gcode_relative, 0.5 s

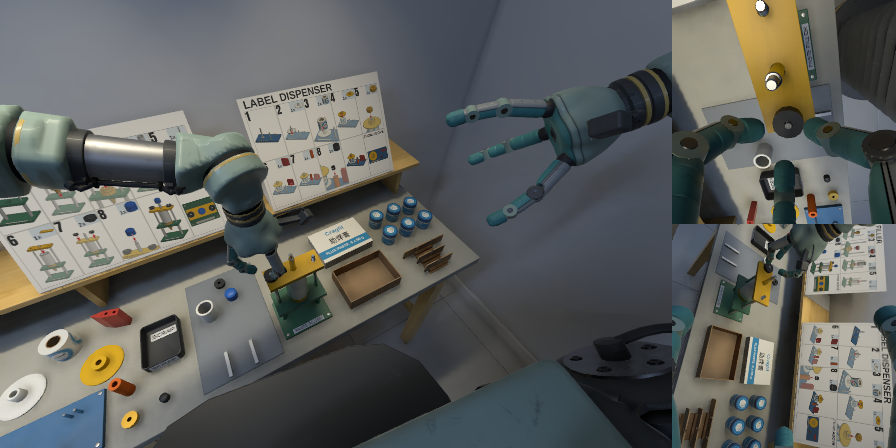R 338 -330 1272, 38 71 -60, 90 -15 40, 142, tips 0 -82 147, 71 41 147, -71 41 147. L 433 -2 1051, 4 -2 -100, -89 -45 -3, 36, tips 0 26 147, 22 -13 146, -23 -13 147. Base. Camera 100 -30 1499, 64 -23 -74, -34 -94 0

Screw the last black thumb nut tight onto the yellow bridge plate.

T1 G91 G1 X-0.4 Y0.5 Z0.2
T2 G91 G1 X36.5 Y52.2 Z6.5 A-3.5 B-18.1 C-4.6 S41.5
T2 M100 (thumb) 0.0 1.5 -0.1
T2 M100 (index) 1.3 -0.5 0.0
T2 M100 (middle) -1.2 -0.6 -0.4
